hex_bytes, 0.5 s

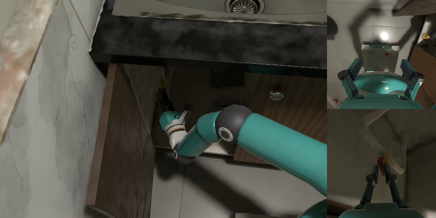R -99 986 538, -32 10 94, 76 62 19, 16. L -40 702 -39, 0 100 0, 15 0 99, 96. Camera 1401, -9 89 44, 100 10 0

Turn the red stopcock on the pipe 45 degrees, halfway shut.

7F980B7FF8E08AD9FAFFF800800800800800800000
